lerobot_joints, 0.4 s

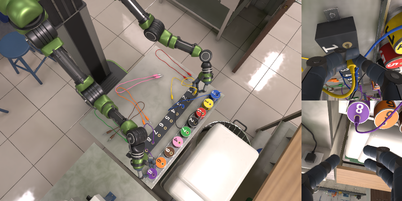R joints 4 43 67 -39 -67 -98, 836 -340 223, 53 -2 -85, -24 96 -17, 36, tips 0 -27 146, 12 26 147, -12 26 146. L joints 14 38 53 51 -60 148, 746 234 83, 5 -52 -85, 96 -21 18, 0, tips 0 9 144, 12 2 142, -12 -12 146. Torso joints 623. Base. Camera 855 -362 1369, -21 26 -94, 76 65 1
{"right_j1.pos": 4.3, "right_j2.pos": 43.3, "right_j3.pos": 66.9, "right_j4.pos": -39.4, "right_j5.pos": -67.2, "right_j6.pos": -98.4, "right_grip.pos": 29, "right_thumb_x.pos": 0.0, "right_thumb_y.pos": -27.2, "right_thumb_z.pos": 145.9, "right_index_x.pos": 11.5, "right_index_y.pos": 25.8, "right_index_z.pos": 146.7, "right_middle_x.pos": -11.5, "right_middle_y.pos": 26.4, "right_middle_z.pos": 146.4, "left_j1.pos": 14.0, "left_j2.pos": 38.0, "left_j3.pos": 53.1, "left_j4.pos": 51.5, "left_j5.pos": -60.4, "left_j6.pos": 148.0, "left_grip.pos": 0, "left_thumb_x.pos": 0.0, "left_thumb_y.pos": 9.1, "left_thumb_z.pos": 144.3, "left_index_x.pos": 11.5, "left_index_y.pos": 2.4, "left_index_z.pos": 142.5, "left_middle_x.pos": -11.5, "left_middle_y.pos": -12.2, "left_middle_z.pos": 146.2, "t1.pos": 622.9, "forward.pos": 0.0, "left.pos": 0.0, "turn_left.pos": 0.0}

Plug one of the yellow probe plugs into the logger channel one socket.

{"right_j1.pos": 4.4, "right_j2.pos": 43.4, "right_j3.pos": 66.6, "right_j4.pos": -39.3, "right_j5.pos": -67.1, "right_j6.pos": -98.4, "right_grip.pos": 29, "right_thumb_x.pos": 0.0, "right_thumb_y.pos": -27.3, "right_thumb_z.pos": 146.0, "right_index_x.pos": 11.5, "right_index_y.pos": 25.7, "right_index_z.pos": 146.8, "right_middle_x.pos": -11.5, "right_middle_y.pos": 26.2, "right_middle_z.pos": 146.5, "left_j1.pos": 13.8, "left_j2.pos": 37.9, "left_j3.pos": 51.9, "left_j4.pos": 51.5, "left_j5.pos": -59.7, "left_j6.pos": 147.1, "left_grip.pos": 0, "left_thumb_x.pos": 0.0, "left_thumb_y.pos": -12.8, "left_thumb_z.pos": 132.0, "left_index_x.pos": 11.5, "left_index_y.pos": 11.7, "left_index_z.pos": 137.5, "left_middle_x.pos": -11.5, "left_middle_y.pos": 8.6, "left_middle_z.pos": 138.1, "t1.pos": 622.5, "forward.pos": -0.1, "left.pos": 0.0, "turn_left.pos": 0.0}
